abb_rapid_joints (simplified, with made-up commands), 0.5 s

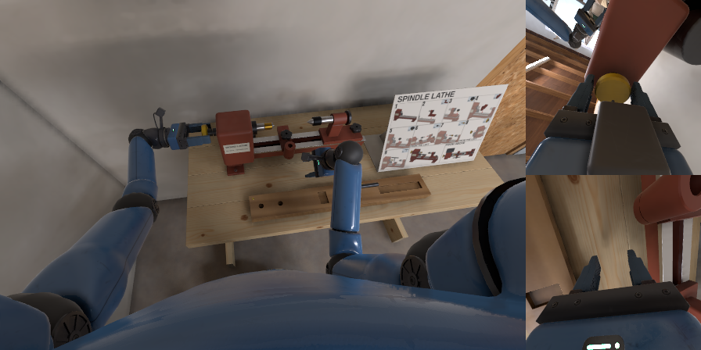R joints 14 2 111 21 -94 78, 512 -245 823, 38 27 -88, 92 0 40, 50. L joints 12 38 44 88 -102 97, 630 110 944, 0 -100 0, 97 0 -26, 68. Torso joints 624. Base. Camera 97 -9 1533, 50 -7 -86, -14 -99 0
T_ROB_R: MoveAbsJ [14.4,2.3,111.4,20.9,-94.4,77.7], v10, fine, tool0;
T_ROB_R: g_MoveTo 49.7;
T_ROB_L: MoveAbsJ [12.0,38.2,43.8,88.3,-102.0,97.0], v10, fine, tool0;
T_ROB_L: g_MoveTo 67.7;
Set_torso [623.9];
Set_base [0.0,0.0,0.0];

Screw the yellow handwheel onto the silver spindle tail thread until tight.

T_ROB_L: MoveAbsJ [12.0,38.2,43.8,88.3,-102.0,129.8], v10, fine, tool0;
Set_base [0.0,0.1,0.0];
